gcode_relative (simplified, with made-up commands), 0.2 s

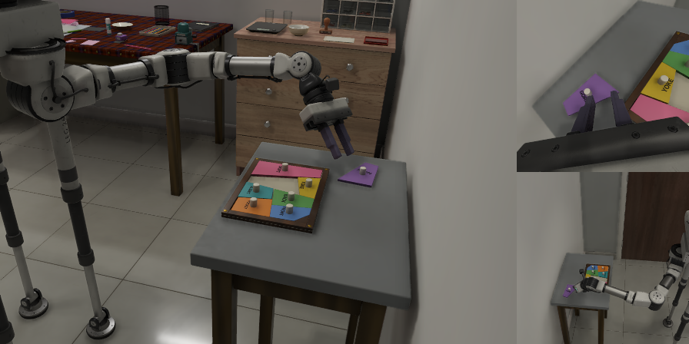R 867 217 815, 57 -44 -69, -60 -80 1, 28. Base. Camera 987 -734 1262, -28 83 -48, 94 34 3

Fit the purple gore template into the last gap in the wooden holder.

G91 G1 X18.5 Y10.3 Z-3.3 A0.3 B0.2 C4.5 S27.8
